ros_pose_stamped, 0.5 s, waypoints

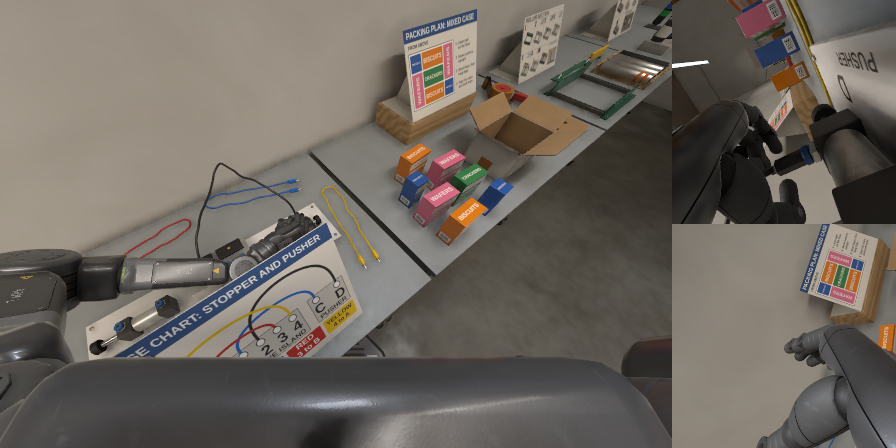R 366 -184 643, 52 85 -7, 81 -51 -27, 96, tips 15 -12 123, 21 106 124, 4 106 125, -13 107 122, -28 104 102. L 452 117 92, 97 2 -23, -4 100 -5, 16, tips 17 -25 106, 17 -69 108, 7 -44 75, -10 -41 64, -21 -39 59. Base. Head 0 56. Camera 67 -1 641, 55 0 -84, 0 -100 0
right_pose: {position: {x: 0.3660, y: -0.1840, z: 0.6426}, orientation: {x: -0.680, y: -0.271, z: -0.542, w: 0.412}}
right_gripper: {position: 0.0960}
right_thumb: {thumb_x: 0.0149, thumb_y: -0.0120, thumb_z: 0.1231}
right_index: {index_x: 0.0211, index_y: 0.1056, index_z: 0.1242}
right_middle: {middle_x: 0.0039, middle_y: 0.1063, middle_z: 0.1253}
right_ring: {ring_x: -0.0125, ring_y: 0.1067, ring_z: 0.1216}
right_little: {little_x: -0.0282, little_y: 0.1044, little_z: 0.1022}
left_pose: {position: {x: 0.4522, y: 0.1166, z: 0.0916}, orientation: {x: -0.031, y: 0.784, z: -0.009, w: 0.620}}
left_gripper: {position: 0.0160}
left_thumb: {thumb_x: 0.0168, thumb_y: -0.0253, thumb_z: 0.1063}
left_index: {index_x: 0.0170, index_y: -0.0687, index_z: 0.1075}
left_middle: {middle_x: 0.0066, middle_y: -0.0439, middle_z: 0.0745}
left_ring: {ring_x: -0.0100, ring_y: -0.0405, ring_z: 0.0641}
left_little: {little_x: -0.0210, little_y: -0.0386, little_z: 0.0586}
base: {forward: 0.0000, left: 0.0000, turn_left: 0.000}
head: {pan: -0.002, tilt: 0.976}

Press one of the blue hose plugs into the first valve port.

right_pose: {position: {x: 0.3654, y: -0.1838, z: 0.6428}, orientation: {x: -0.680, y: -0.271, z: -0.543, w: 0.411}}
left_pose: {position: {x: 0.4564, y: 0.1530, z: 0.1740}, orientation: {x: -0.035, y: 0.785, z: -0.011, w: 0.619}}
left_thumb: {thumb_x: 0.0169, thumb_y: -0.0248, thumb_z: 0.1061}
left_index: {index_x: 0.0170, index_y: -0.0682, index_z: 0.1075}
left_middle: {middle_x: 0.0059, middle_y: -0.0435, middle_z: 0.0743}
left_ring: {ring_x: -0.0100, ring_y: -0.0406, ring_z: 0.0659}
left_little: {little_x: -0.0207, little_y: -0.0387, little_z: 0.0588}
base: {forward: -0.0001, left: -0.0001, turn_left: 0.000}
head: {pan: -0.001, tilt: 0.973}
